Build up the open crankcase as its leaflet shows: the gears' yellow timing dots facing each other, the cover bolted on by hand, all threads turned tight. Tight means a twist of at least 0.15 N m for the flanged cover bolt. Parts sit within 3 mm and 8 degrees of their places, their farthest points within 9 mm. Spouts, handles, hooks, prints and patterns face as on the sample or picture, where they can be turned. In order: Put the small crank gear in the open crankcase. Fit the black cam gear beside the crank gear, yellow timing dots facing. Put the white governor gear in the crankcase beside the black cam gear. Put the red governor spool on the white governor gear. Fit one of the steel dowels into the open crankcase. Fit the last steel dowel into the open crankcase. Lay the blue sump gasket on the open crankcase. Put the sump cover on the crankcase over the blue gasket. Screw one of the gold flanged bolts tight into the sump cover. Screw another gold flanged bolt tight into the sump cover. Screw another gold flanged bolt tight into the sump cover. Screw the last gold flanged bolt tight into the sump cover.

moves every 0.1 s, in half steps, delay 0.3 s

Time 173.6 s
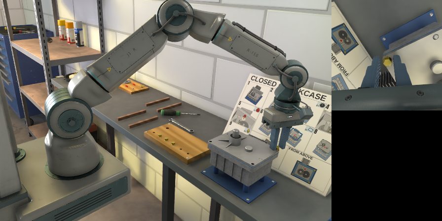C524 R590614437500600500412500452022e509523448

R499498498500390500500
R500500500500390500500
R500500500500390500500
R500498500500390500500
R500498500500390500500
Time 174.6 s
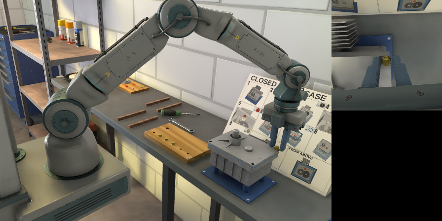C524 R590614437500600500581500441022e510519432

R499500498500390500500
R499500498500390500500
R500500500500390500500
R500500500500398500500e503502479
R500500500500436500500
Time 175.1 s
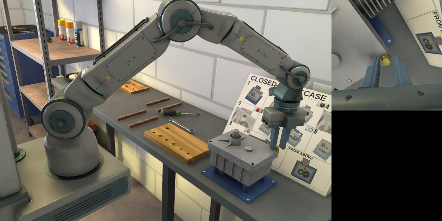C524 R590614437500600500593500537022e510520423

R498500501500476500500
hold
R500500500500500500487
hold
hold
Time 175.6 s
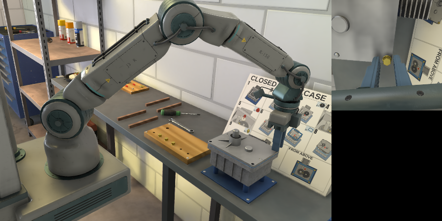C524 R590614437500600500564500577022e511520421

hold
R500500500500508500500
R500500500500544500496
R500500500500586500500
R500500500500606500500
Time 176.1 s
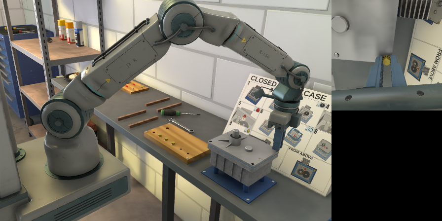C524 R590614437500600500566500575012e511520421

R500500500500610500500
R500500500500610500500
R501500502500610500500
R501500502500610500500
R503500500500610500500
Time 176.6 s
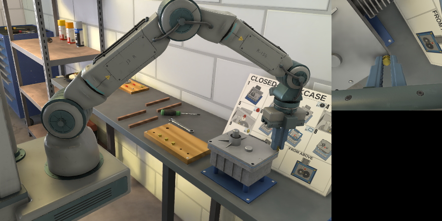C524 R590614437500600500600500495012e510519428

R503500500500610500500
R503500500500610500500
R503500500500610500500
R503500500500610500500
R503500500500610500500
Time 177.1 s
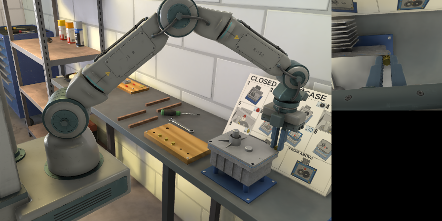C524 R590615437500600500550500413012e509519435

R503500500500610500500
R504500499500610500500
R503500497500610500500
R503500497500610500500
R503500497500610500500
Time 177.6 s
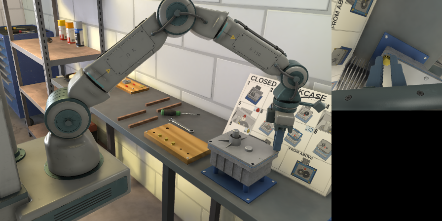C524 R589615438500600500453500412012e509521443

R503500497500610500500
R503500497500610500500
R503500497500612500500e501520536
R502500499500612500500
R500500497498610501500
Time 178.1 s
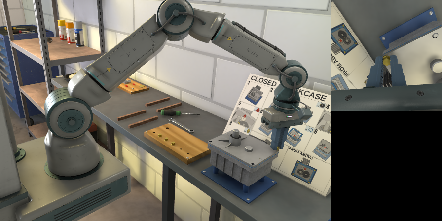C524 R590615438500600500400500492012e509524451

R500500497498610501500
R500500497498610501500
R500500497498602501500
R500500497500566500500
hold
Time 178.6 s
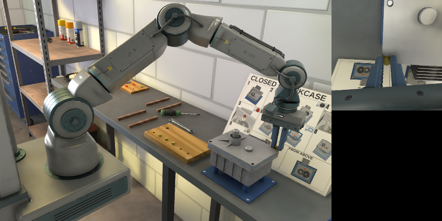C524 R590615438501600500440500580012e509529459

hold
hold
R500500497500500500510
hold
hold
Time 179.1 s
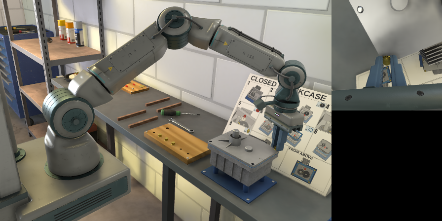C524 R590615438501600500466500594012e509530461

hold
R498500501500478500500
R498500501500442500500
R500500500498414501500
R500500500500406500500
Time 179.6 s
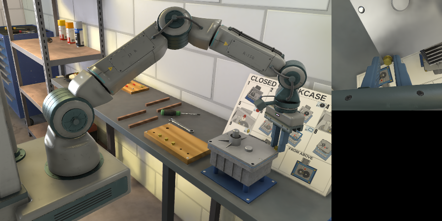C524 R590615437501600500461500592022e509530460

R500500500500404500500
R500498500500404500500
R500500500500406500500
R500500500500406500500
R500500500500404500500e500490482
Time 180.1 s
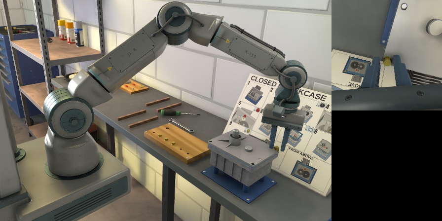C524 R590615437500600500406500533022e509526454

R500498500500404500500
R500500500500404500500
R499500498500406500500
R500500500500426500500
R500498500500462500500
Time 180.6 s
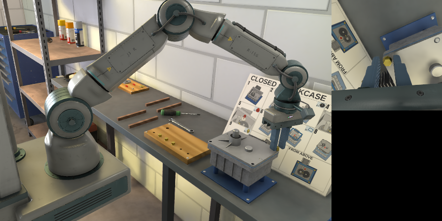C524 R590615437500600500414500449022e509523448

hold
R500500500
R500502500500502500479
hold
hold
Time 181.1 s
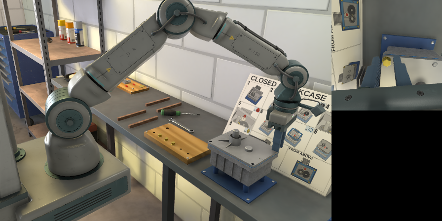C524 R590614437501600500436500423022e509522445

hold
R500500500500512500500
R500500500500532500500
R500500500500546500500
R500500500500552500500
R500500500500554500500
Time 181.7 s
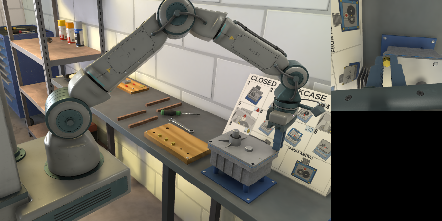C524 R590615437500600500431500428011e509522446

R500500500500552500500
R501500502500552500500
R501500502500552500500
R501500502500552500500
R501500502500552500500
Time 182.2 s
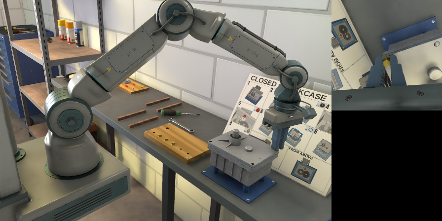C524 R590615437500600500406500467011e509524450

R501500502500552500500
R501500502500552500500
R501500502500552500500
R501500502500552500500
R501500502500552500500
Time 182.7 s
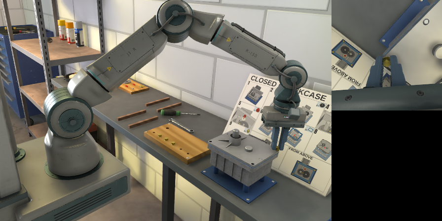C524 R590615437500600500401500515011e509525453

R503500500500552500500
R503500500500540500500
R504500502500520500500
hold
hold
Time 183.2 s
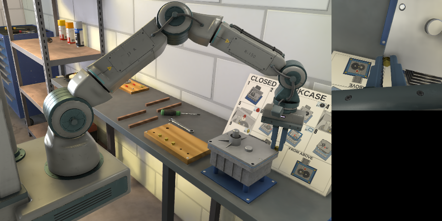C524 R589615437500600500419500558011e509527457

R504500502500518500500
R504500502500538500500
R504500502500548500500
R504500502500548500500
R504500502502548499500
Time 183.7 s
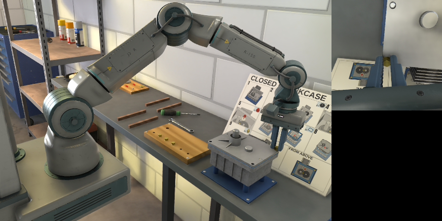C524 R589615437500600500428500570011e509528458

R504500502502548499500e502514514
R504500499500548500500
R504500499500548500500
R504500499500548500500
R504500499500548500500
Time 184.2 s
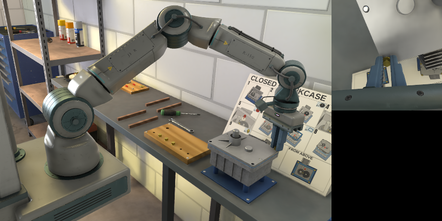C524 R589615437500600500465500594011e509531461

R504500499500550500500
R504500499500546500500
R504500499502528499500
hold
hold
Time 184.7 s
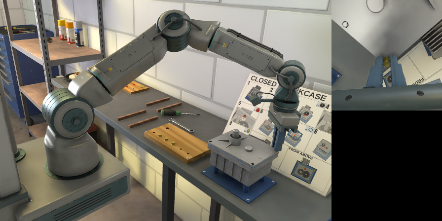C524 R589615438500600500509500600011e509533464

R500500500500500500500
hold
hold
hold
R502500499500500500510
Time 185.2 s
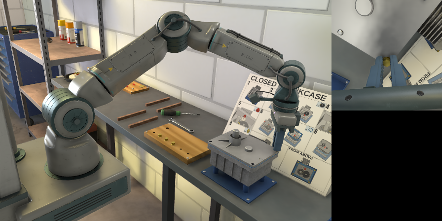C524 R589615438500600500518500598011e509533465

hold
R500500500500496500500
R500500500500464500500
R502500499500424500500
R503500497502402499500
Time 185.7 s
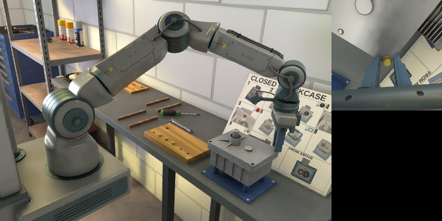C524 R589615437500600500517500598021e509534464

R502498499502398499500
R500500500500396500500
R500500500500396500500
R500500500500396500500
R500498500500396500500
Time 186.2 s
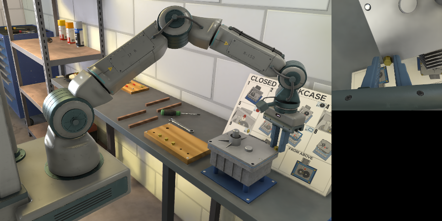C524 R590615437500600500439500580021e509529458

R500500500500396500500
R500500500500396500500
R500500500500396500500e499490480
R500498500500396500500
R498498501500396500500
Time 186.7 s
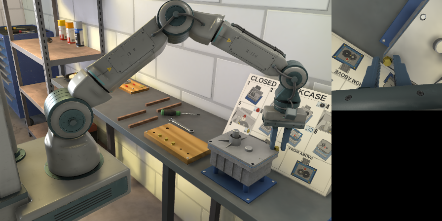C524 R590615437500600500400500497021e509524451

R499500498500396500500
R500500500500396500500
R501500502500396500500
R500500500500396500500
R499500498500396500500
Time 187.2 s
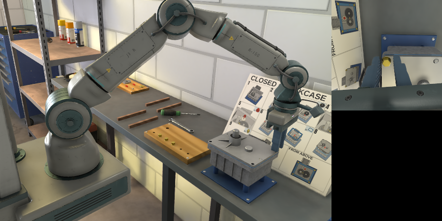C524 R590615437500600500445500417021e509522444

R500500500500396500500
R500498500500396500500
R500500500500396500500
R500500500500400500500
R500500500500430500500
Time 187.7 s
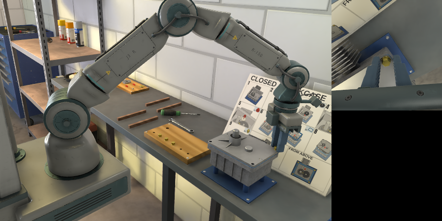C524 R590615437500600500527500404021e509520438

hold
hold
R500500500500500500479
hold
hold
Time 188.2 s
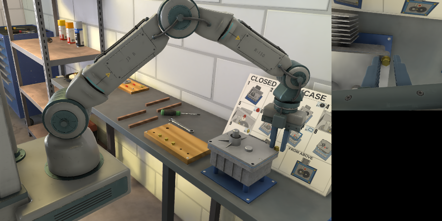C524 R590615437500600500576500435021e510519432

hold
R502500499500502500500
R502500499500518500500
R502500499500540500500
R502500499500552500500
R502500499500554500500
R502500499500554500500
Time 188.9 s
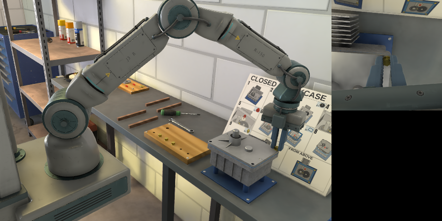C524 R590615437500600500571500430011e510520433

R502500499500554500500
R502500499500544500500
R502500499500532500500
R500500500500486500500
hold
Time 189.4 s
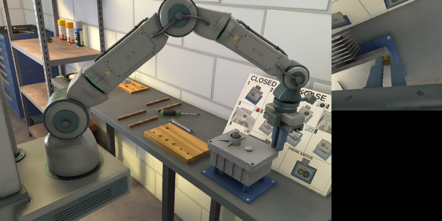C524 R590615437500600500532500405011e509520437

hold
hold
R500500500500500500500
R500500500500510500500
R500500500500526500500
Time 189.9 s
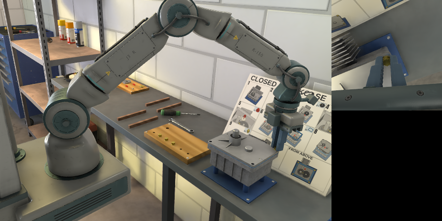C524 R590615437500600500535500406011e509520436

R502500499500530500500
hold
R500500500499508498500
hold
hold
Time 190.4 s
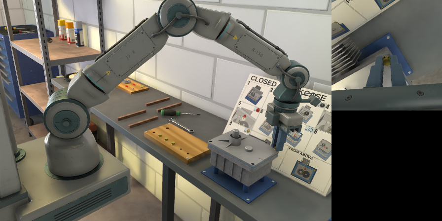C524 R590615437500600500521500402011e509520437

hold
R500500500500500500516
hold
hold
hold
R500494500
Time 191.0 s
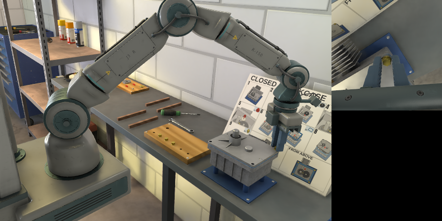C524 R590615437500600501520501402027e509520437

R500482500
R500472500
R500470500
R500476500
hold
hold
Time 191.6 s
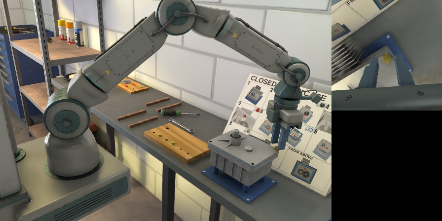C524 R590611437500600500520500402027e508518437

hold
R497486500500496500500
R493472504500488500500
R474456516500478500500
R453452531500468500500
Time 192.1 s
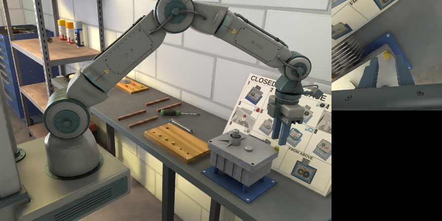C524 R590608437500600500521500402027e507518437

R429462546500460500500
R413480554500456500500
R406498559498456501500
R405508561498454501500
R405518561500454500500
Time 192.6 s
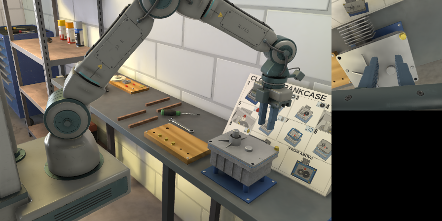C524 R576598446501600500549500413027e494506437

R408524558500456500500
R409530557501456502500
R409534557500454503500
R411538556498454501500
R413542554500456500500
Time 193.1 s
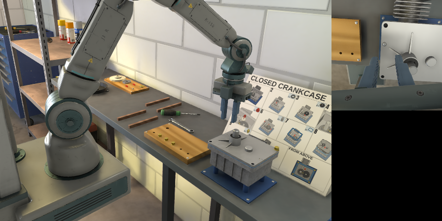C524 R551603462501600500580500440027e480497439

R414548553500456500500
R417552553501456502500
R418556552501456502500
R423562548500456500500
R435568541500458500500
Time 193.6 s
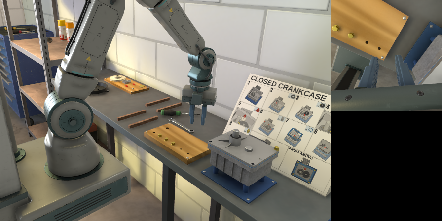C524 R527615476500600500598500478027e474495442

R449570532500462500500
R471556519500472500500
R486536509500482500500
R497518503
hold
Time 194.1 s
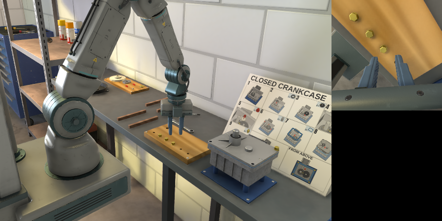C524 R512632486500600499599500513027e478500451

hold
hold
R500506500
R499514498501500502500
R499520498
R500524497
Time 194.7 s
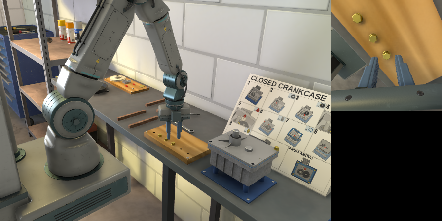C524 R512635486500600500599500516027e480501453

R500522500
R500516500
R500508500
hold
R500500500
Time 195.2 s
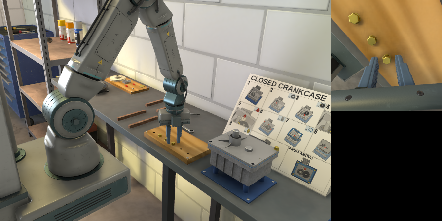C524 R512640486500600500599500516027e483504455

R500500500502500499481
hold
hold
hold
R500500500500500500496
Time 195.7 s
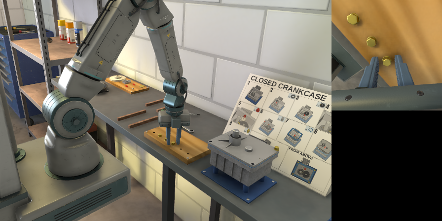C524 R512641486500600501599500516012e483504455

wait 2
R500488500
R500474497500498500500
R505458493500490500500
R511448485500480500500
R524440467500460500500
R534436451500444500500
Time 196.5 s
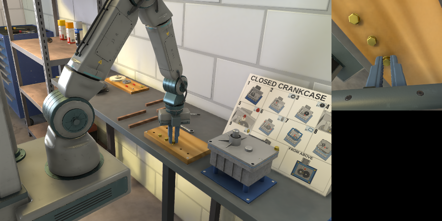C524 R512637486500600501598500518012e481502452

R545434439500434500500
R550434432498430501500
R553438430500428500500
R553440430500428500500
R554444427500428500500
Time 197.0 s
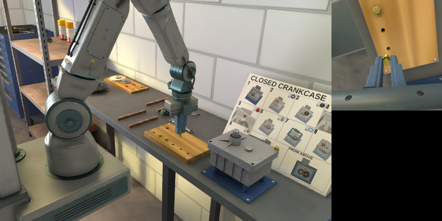C524 R520621474500600501581500559012e476495435

R554450427500430500500
R552462431500436500500
R544476440499446498500
R529494460499460498500
R516508479500476500500
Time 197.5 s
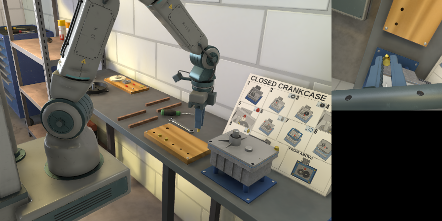C524 R535606455500600501530499596012e473493423

R506510492500488500500
hold
R500500500
hold
R500502500
